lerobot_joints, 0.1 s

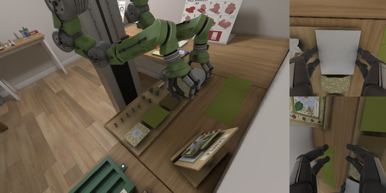R joints -24 -34 84 63 133 110 -19, 506 -64 909, 41 -3 -91, -91 -10 -40, 44, tips 18 -30 146, 18 30 146, -18 30 146, -18 -30 146. L joints -5 -29 66 73 56 -142 -119, 427 168 837, 0 0 -100, 100 1 0, 99, tips 18 57 147, 18 -58 147, -18 -57 147, -18 58 147. Torso joints 691. Base. Camera 731 -429 1312, -60 43 -67, 70 69 -18
{"right_j1.pos": -23.8, "right_j2.pos": -34.3, "right_j3.pos": 83.7, "right_j4.pos": 63.0, "right_j5.pos": 133.0, "right_j6.pos": 110.4, "right_j7.pos": -19.4, "right_grip.pos": 35, "right_thumb_x.pos": 18.4, "right_thumb_y.pos": -30.5, "right_thumb_z.pos": 146.3, "right_index_x.pos": 18.4, "right_index_y.pos": 29.8, "right_index_z.pos": 146.3, "right_middle_x.pos": -18.4, "right_middle_y.pos": 29.7, "right_middle_z.pos": 146.1, "right_ring_x.pos": -18.4, "right_ring_y.pos": -29.9, "right_ring_z.pos": 146.3, "left_j1.pos": -4.9, "left_j2.pos": -29.0, "left_j3.pos": 66.2, "left_j4.pos": 72.8, "left_j5.pos": 55.6, "left_j6.pos": -142.2, "left_j7.pos": -119.0, "left_grip.pos": 79, "left_thumb_x.pos": 18.4, "left_thumb_y.pos": 57.4, "left_thumb_z.pos": 146.9, "left_index_x.pos": 18.4, "left_index_y.pos": -57.7, "left_index_z.pos": 146.8, "left_middle_x.pos": -18.4, "left_middle_y.pos": -57.4, "left_middle_z.pos": 146.9, "left_ring_x.pos": -18.4, "left_ring_y.pos": 58.0, "left_ring_z.pos": 147.2, "t1.pos": 691.4, "forward.pos": 0.0, "left.pos": 0.0, "turn_left.pos": 0.0}

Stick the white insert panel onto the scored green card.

{"right_j1.pos": -23.8, "right_j2.pos": -34.4, "right_j3.pos": 83.7, "right_j4.pos": 63.0, "right_j5.pos": 133.0, "right_j6.pos": 110.4, "right_j7.pos": -19.4, "right_grip.pos": 36, "right_thumb_x.pos": 18.4, "right_thumb_y.pos": -31.0, "right_thumb_z.pos": 146.3, "right_index_x.pos": 18.4, "right_index_y.pos": 30.2, "right_index_z.pos": 146.3, "right_middle_x.pos": -18.4, "right_middle_y.pos": 30.1, "right_middle_z.pos": 146.1, "right_ring_x.pos": -18.4, "right_ring_y.pos": -30.2, "right_ring_z.pos": 146.3, "left_j1.pos": -4.9, "left_j2.pos": -29.2, "left_j3.pos": 66.5, "left_j4.pos": 72.7, "left_j5.pos": 55.8, "left_j6.pos": -142.5, "left_j7.pos": -118.7, "left_grip.pos": 67, "left_thumb_x.pos": 18.4, "left_thumb_y.pos": 54.7, "left_thumb_z.pos": 147.3, "left_index_x.pos": 18.4, "left_index_y.pos": -54.0, "left_index_z.pos": 147.4, "left_middle_x.pos": -18.4, "left_middle_y.pos": -54.4, "left_middle_z.pos": 147.5, "left_ring_x.pos": -18.4, "left_ring_y.pos": 55.3, "left_ring_z.pos": 147.7, "t1.pos": 691.4, "forward.pos": 0.2, "left.pos": 0.2, "turn_left.pos": 0.0}
